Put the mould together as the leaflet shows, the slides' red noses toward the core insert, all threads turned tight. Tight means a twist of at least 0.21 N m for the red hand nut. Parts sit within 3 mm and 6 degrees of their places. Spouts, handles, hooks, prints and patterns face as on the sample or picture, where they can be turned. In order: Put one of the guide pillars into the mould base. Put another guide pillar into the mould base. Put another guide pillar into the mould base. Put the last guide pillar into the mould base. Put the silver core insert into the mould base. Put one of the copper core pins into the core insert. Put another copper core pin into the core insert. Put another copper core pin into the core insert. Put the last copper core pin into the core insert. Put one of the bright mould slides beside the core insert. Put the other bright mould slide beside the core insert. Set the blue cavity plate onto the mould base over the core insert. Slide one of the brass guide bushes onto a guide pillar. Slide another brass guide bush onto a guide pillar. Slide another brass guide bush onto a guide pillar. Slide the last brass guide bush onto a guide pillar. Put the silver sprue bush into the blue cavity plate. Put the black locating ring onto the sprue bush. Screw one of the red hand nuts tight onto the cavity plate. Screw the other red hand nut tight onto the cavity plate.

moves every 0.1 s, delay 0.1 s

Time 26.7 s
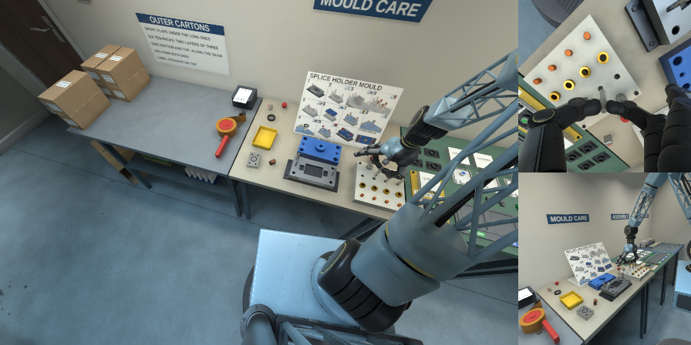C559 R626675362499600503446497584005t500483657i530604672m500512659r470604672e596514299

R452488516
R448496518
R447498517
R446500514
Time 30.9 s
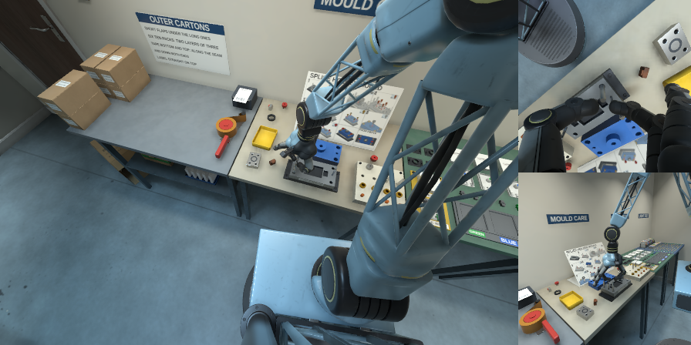C559 R542674365498600504446495584016t500479657i530613666m500518660r470613666e559508301

R501500500t500502501i500513489m500499501r500513489
R501501500498500500500t500506501m500496501
R502502500497500499500i500504496m500495500r500504496
R501503501m500495500
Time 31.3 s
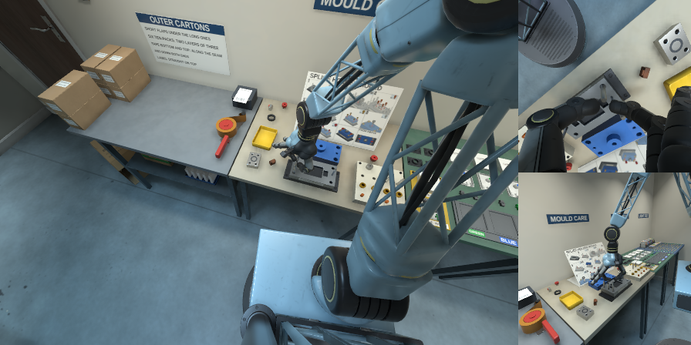C559 R542675365499600502446498584009t500483658i530620661m500515660r470620661e559509303

R500503500t500504500m500494500
R500502500t500504500m500495500
R501504500t500504500m500495500
R500509500t500504500m500496500
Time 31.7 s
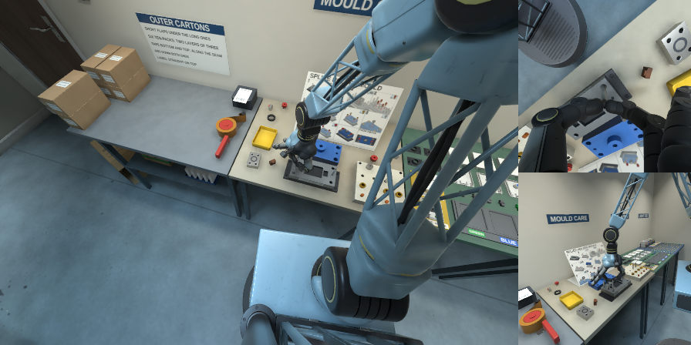C559 R542676365499600501446498584000t500487658i530620661m500509660r470620661e559510304

R500513499t500502499m500499499
R500517499t500504498i500503497m500492496r500503497
R500520499t500510494i500499500m500481489r500499500
R499521499t500515491i500496503m500472482r500496503
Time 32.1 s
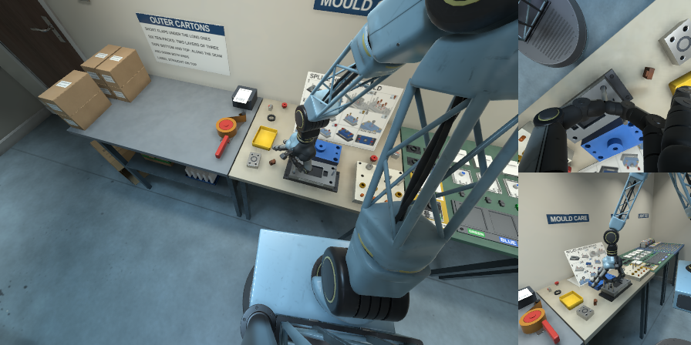C559 R542680366499600502446498584000t500490655i530619662m500508657r470619662e558511308

R500520499t500515491i500494504m500472481r500494504
R500520499i500495503m500473482r500495503
R501519499t500514493i500497502m500473483r500497502
R500520499m500473484
